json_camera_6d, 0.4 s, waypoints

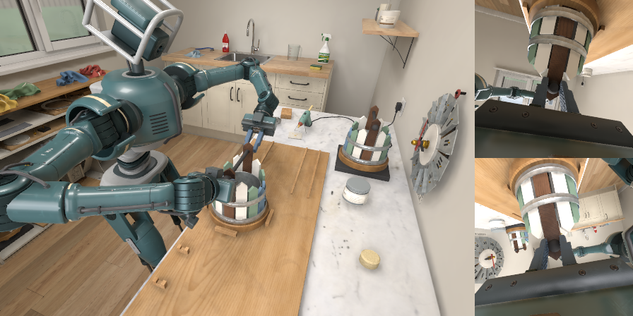R -31 64 724, 31 -3 95, -93 -20 30, 22. L 43 -35 885, -33 83 -45, 93 21 -30, 22. Base. Camera 1501, 2 -85 -53
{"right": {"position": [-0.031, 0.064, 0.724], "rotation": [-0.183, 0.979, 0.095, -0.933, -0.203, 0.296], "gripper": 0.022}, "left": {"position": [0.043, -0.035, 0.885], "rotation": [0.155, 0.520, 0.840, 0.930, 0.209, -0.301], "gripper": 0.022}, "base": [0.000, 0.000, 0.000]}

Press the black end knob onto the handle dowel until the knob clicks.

{"right": {"position": [-0.029, 0.064, 0.724], "rotation": [-0.179, 0.979, 0.094, -0.936, -0.199, 0.289], "gripper": 0.000}, "left": {"position": [0.043, -0.035, 0.885], "rotation": [0.151, 0.519, 0.841, 0.933, 0.206, -0.295], "gripper": 0.000}, "base": [0.000, 0.000, 0.000]}
